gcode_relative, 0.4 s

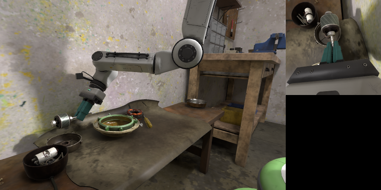R 684 251 555, -4 62 -78, 100 8 1, 7. Camera 115 520 766, 66 -73 -20, -74 -67 3

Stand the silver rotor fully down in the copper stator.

G91 G1 X9.9 Y-52.1 Z24.1 A-10.2 B-7.3 C18.9 S0.4
